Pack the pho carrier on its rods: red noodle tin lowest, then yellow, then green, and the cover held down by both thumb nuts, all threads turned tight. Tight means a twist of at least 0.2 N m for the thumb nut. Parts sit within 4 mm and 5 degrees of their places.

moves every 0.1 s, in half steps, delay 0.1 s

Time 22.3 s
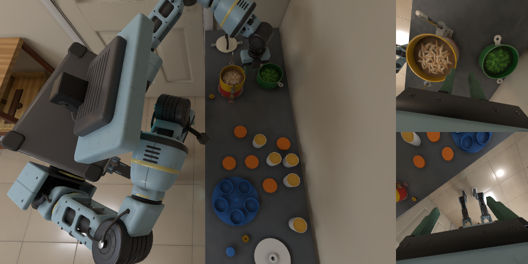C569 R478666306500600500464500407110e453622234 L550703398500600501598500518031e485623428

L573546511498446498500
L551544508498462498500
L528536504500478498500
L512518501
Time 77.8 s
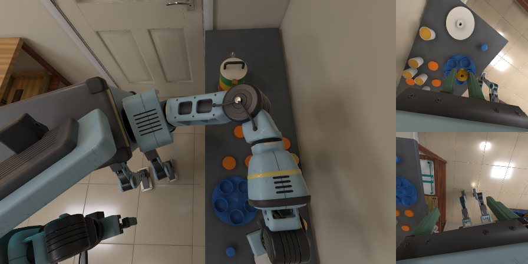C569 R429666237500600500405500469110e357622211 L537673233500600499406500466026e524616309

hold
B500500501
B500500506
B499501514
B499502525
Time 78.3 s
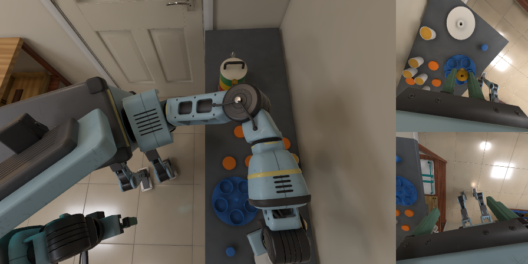C569 R429666237500600500405500468110e358622211 L538673234500600499406500465026e524616310

B499502535
B498502545
B498503553
B498504560
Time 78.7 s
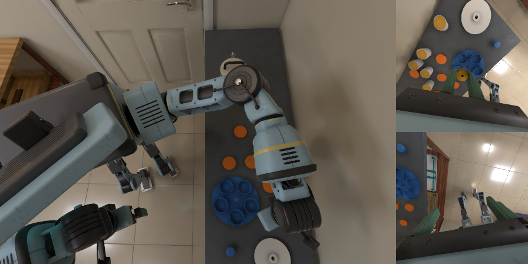C569 R438666243500600500409500459110e369622210 L547673251500600499410500456026e524616325

B497504566
B497504572
B497504574
L498498500502500500500 B497504577
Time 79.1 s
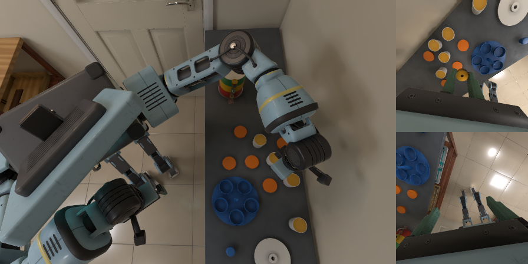C569 R454666257499600500419500441110e393622210 L558673286500600499421500439026e521616354

B497504577
B497504577
B497504574
B497504571
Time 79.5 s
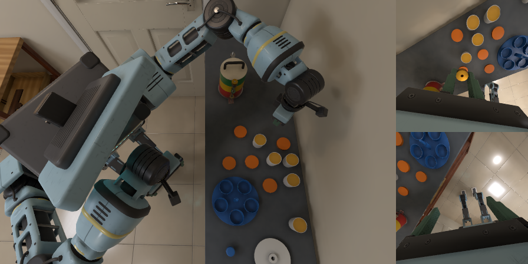C569 R468666276499600500436500423110e420622216 L562673330500600500438500422026e510615387

B497504566
B498504560
B498503553
B498502544
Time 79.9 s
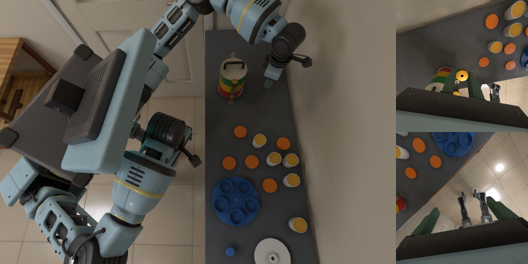C569 R476666295499600500453500412110e441622227 L557673367500600500455500411026e494615412

B499502535
B499502524
B499501515
hold
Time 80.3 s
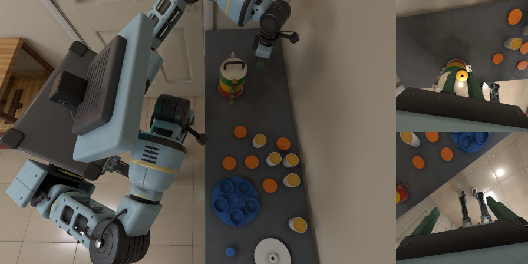C569 R478666306500600500463500407110e452622234 L551673387500600500466500406026e484615425

hold
hold
hold
hold
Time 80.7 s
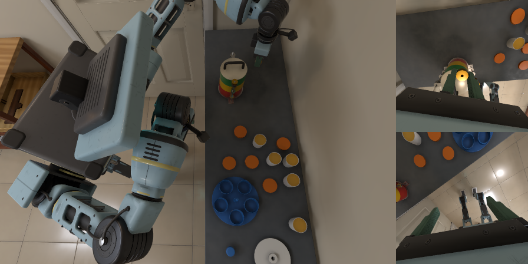C569 R478666307500600500464500407110e453622235 L550673388500600500466500406026e483615425

hold
hold
L493500509500476500500
L485498521500448500500
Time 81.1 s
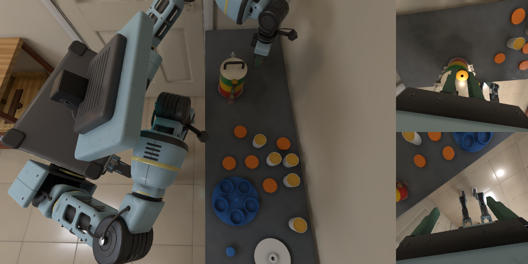C569 R478666307500600500464500407110e453622235 L550673388500600500466500406026e483615425

L476498534500422500500
L469498540500404500500
L467498542500394500500
L467500544500388500500
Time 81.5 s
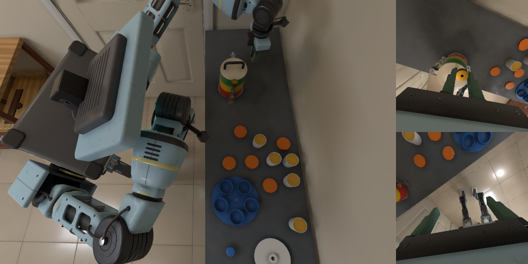C569 R478666307500600500464500407110e453622235 L545673395500600500522500402026e477614431

L465502545500386500500
L465502545500388500500e458488523
L467502546500388500500e457484517
L467504544500388500500e457484515
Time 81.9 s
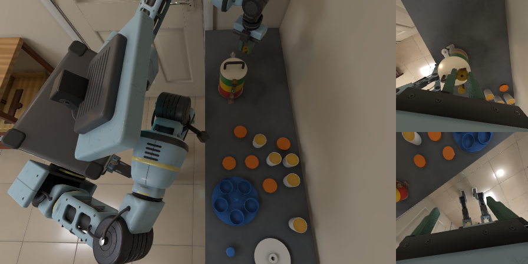C569 R478666307499600500464500407110e453622235 L538673405500600500588500453026e468613437

L467508542500392500500e459482511
L471510540500400500500
L478516530500424500500
L485518519502450500500
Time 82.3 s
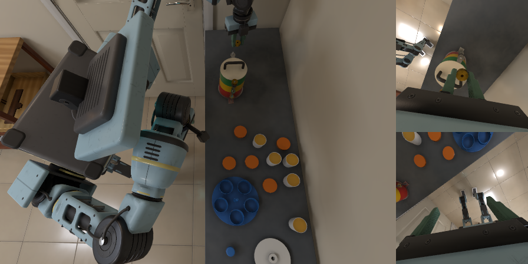C569 R478666307500600500464500407110e453622235 L531675414500600499595500532026e459609440

L493512511502476500500
L498502502500494500500
hold
hold
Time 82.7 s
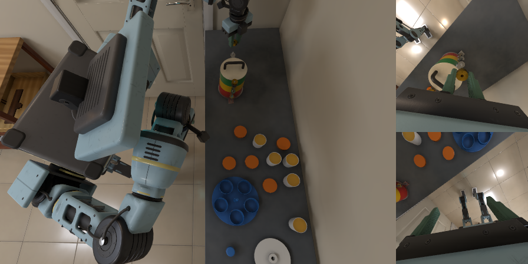C569 R478666307500600500464500407110e453622235 L529678417501600499585500553026e456608440

L502522498500500500500
L502544496
L502548498
L502538498
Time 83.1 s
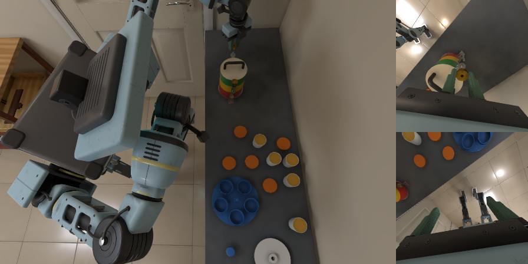C569 R478666307500600500464500407110e453622235 L529684416500600500585500553026e458609440

L500528498
L500518500
L500508500
hold
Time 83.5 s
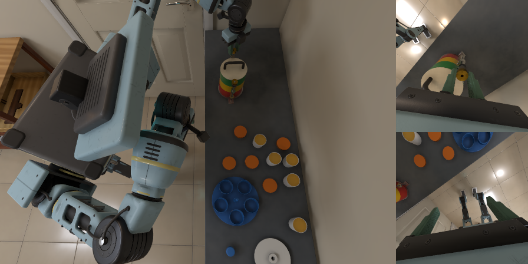C569 R478666307500600500464500407110e453622235 L529689416500600499585500553026e459612441

hold
hold
L500508500500494500500
L500514500500496500500
L500512500500540500500
